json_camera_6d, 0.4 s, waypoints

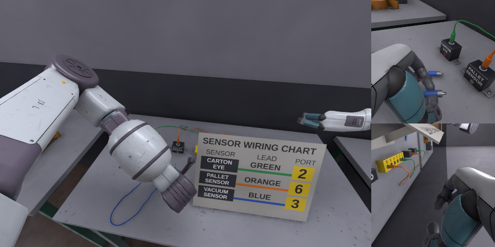R 483 -14 607, -16 -12 98, -98 -7 -17, 15, tips 24 34 133, 26 83 136, 8 54 93. L -65 211 692, 24 26 93, 91 26 -31, 1, tips 24 -41 133, 27 -70 135, 9 -54 82. Base. Head 16 41. Camera 645, 0 -75 -66
{"right": {"position": [0.483, -0.014, 0.607], "rotation": [-0.094, 0.990, 0.109, -0.983, -0.075, -0.170], "gripper": 0.015, "thumb": [0.024, 0.034, 0.133], "index": [0.026, 0.083, 0.136], "middle": [0.008, 0.054, 0.093]}, "left": {"position": [-0.065, 0.211, 0.692], "rotation": [0.327, -0.928, 0.178, 0.914, 0.262, -0.311], "gripper": 0.001, "thumb": [0.024, -0.041, 0.133], "index": [0.027, -0.070, 0.135], "middle": [0.009, -0.054, 0.082]}, "base": [0.000, 0.000, 0.000], "head": [0.284, 0.721]}

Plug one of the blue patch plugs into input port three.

{"right": {"position": [0.483, -0.013, 0.607], "rotation": [-0.090, 0.990, 0.109, -0.982, -0.070, -0.173], "gripper": 0.014, "thumb": [0.024, 0.033, 0.133], "index": [0.026, 0.083, 0.136], "middle": [0.008, 0.054, 0.093]}, "left": {"position": [-0.065, 0.202, 0.681], "rotation": [0.328, -0.927, 0.183, 0.913, 0.261, -0.315], "gripper": 0.000, "thumb": [0.025, -0.044, 0.132], "index": [0.027, -0.068, 0.133], "middle": [0.009, -0.055, 0.082]}, "base": [0.000, 0.000, 0.000], "head": [0.284, 0.721]}
